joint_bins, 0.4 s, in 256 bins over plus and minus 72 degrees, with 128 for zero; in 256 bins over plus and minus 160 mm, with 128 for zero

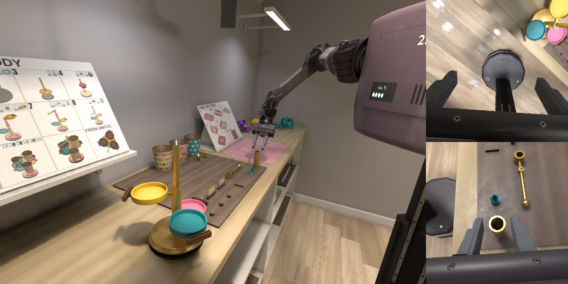R joints 61 111 -113 77 -31 61 -164, 200 -597 116, 38 55 -74, 82 -57 0, 38. L joints 154 7 -138 79 -78 67 140, 499 117 521, 0 0 -100, 0 -100 0, 110. Torso joints 840. Base. Camera 557 398 443, -12 -95 -29, -99 12 4

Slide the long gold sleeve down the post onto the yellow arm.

131 122 116 126 145 126 138 87 128 128 128 128 128 128 128 255 128 128 128 128
